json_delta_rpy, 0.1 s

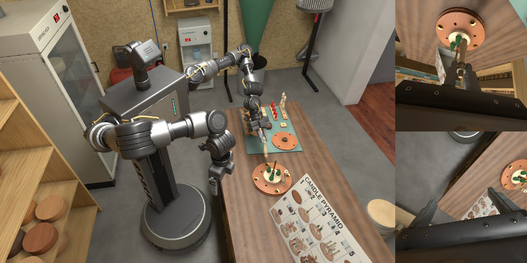R 520 -44 421, 0 0 -100, -26 97 0, 110. L 439 409 210, 60 -23 -76, 36 93 0, 18. Base. Camera 867 -446 1219, -53 47 -71, 72 69 -8

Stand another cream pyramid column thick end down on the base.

{"left": {"position": {"x": 10.1, "y": -20.3, "z": -6.8}, "rotation": {"roll": 0.6, "pitch": 1.7, "yaw": 0.6}, "grip": 0.00}}
